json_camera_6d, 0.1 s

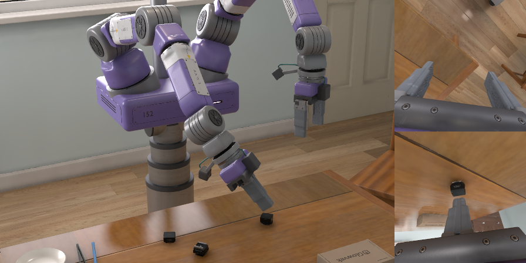R 153 161 1358, 62 78 7, 33 -34 88, 0. L 289 -15 1555, 3 93 36, 57 -31 76, 94. Camera 691, -2 -93 -36
{"right": {"position": [0.153, 0.161, 1.358], "rotation": [-0.714, 0.516, 0.473, 0.332, -0.345, 0.878], "gripper": 0.000}, "left": {"position": [0.289, -0.015, 1.555], "rotation": [-0.820, -0.187, 0.541, 0.572, -0.309, 0.760], "gripper": 0.094}}

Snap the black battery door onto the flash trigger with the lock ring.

{"right": {"position": [0.137, 0.133, 1.354], "rotation": [-0.742, 0.479, 0.469, 0.332, -0.345, 0.878], "gripper": 0.040}, "left": {"position": [0.289, -0.015, 1.555], "rotation": [-0.820, -0.186, 0.541, 0.572, -0.309, 0.760], "gripper": 0.094}}
